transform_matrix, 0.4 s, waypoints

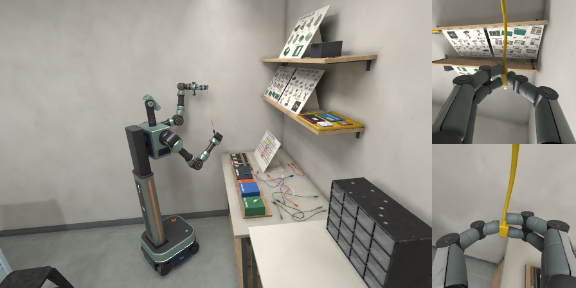R 646 -72 1053, 50 78 -38, 87 -43 25, 5, tips 0 -13 129, 12 8 130, -12 10 131. L 602 -64 1565, 60 -80 -7, 80 59 7, 3, tips 0 11 145, 12 -9 147, -12 -8 146. Base. Camera -717 -1699 1800, 60 72 -35, 74 -66 -8
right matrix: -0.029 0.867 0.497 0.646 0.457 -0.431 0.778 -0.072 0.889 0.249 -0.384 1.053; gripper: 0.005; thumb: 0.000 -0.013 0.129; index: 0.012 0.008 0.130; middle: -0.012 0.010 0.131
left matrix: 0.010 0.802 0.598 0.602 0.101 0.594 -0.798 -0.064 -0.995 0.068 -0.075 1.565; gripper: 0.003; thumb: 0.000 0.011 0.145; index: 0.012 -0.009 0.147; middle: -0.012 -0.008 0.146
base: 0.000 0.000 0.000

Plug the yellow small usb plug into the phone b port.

right matrix: -0.138 0.896 0.422 0.642 0.666 -0.231 0.709 -0.087 0.733 0.379 -0.565 1.018; gripper: 0.000; thumb: 0.000 -0.002 0.122; index: 0.012 0.000 0.125; middle: -0.012 0.001 0.125
left matrix: 0.032 0.824 0.566 0.565 0.142 0.557 -0.819 -0.034 -0.989 0.107 -0.099 1.491; gripper: 0.000; thumb: 0.000 -0.006 0.136; index: 0.012 0.006 0.140; middle: -0.012 0.006 0.139
